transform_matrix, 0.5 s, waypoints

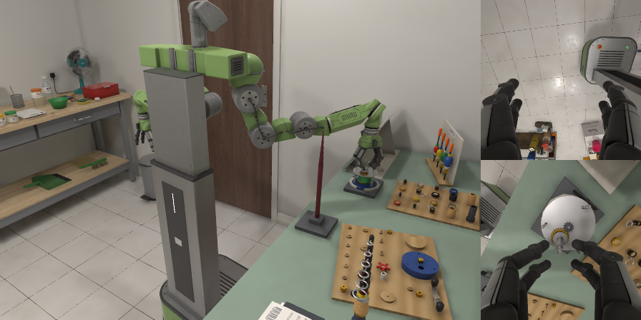R 486 -542 137, 0 0 -100, 73 -68 0, 34, tips 18 -25 147, 18 25 147, -18 24 147, -18 -25 146. L 37 471 124, 0 0 -100, 0 -100 0, 126, tips 18 74 147, 18 -74 147, -18 -74 147, -18 74 147. Base. Camera -937 -1080 820, 67 61 -41, 66 -75 -3
right matrix: 0.681 0.732 0.000 0.486 0.732 -0.681 -0.002 -0.542 -0.002 0.002 -1.000 0.137; gripper: 0.034; thumb: 0.018 -0.025 0.147; index: 0.018 0.025 0.147; middle: -0.018 0.024 0.147; ring: -0.018 -0.025 0.146
left matrix: 1.000 0.000 -0.002 0.037 0.000 -1.000 0.000 0.471 -0.002 0.000 -1.000 0.124; gripper: 0.126; thumb: 0.018 0.074 0.147; index: 0.018 -0.074 0.147; middle: -0.018 -0.074 0.147; ring: -0.018 0.074 0.147
base: 0.000 0.000 0.000

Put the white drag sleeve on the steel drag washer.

right matrix: 0.240 0.971 0.002 0.466 0.971 -0.240 0.002 -0.511 0.002 0.002 -1.000 0.192; gripper: 0.022; thumb: 0.018 -0.019 0.146; index: 0.018 0.019 0.145; middle: -0.018 0.019 0.146; ring: -0.018 -0.020 0.146
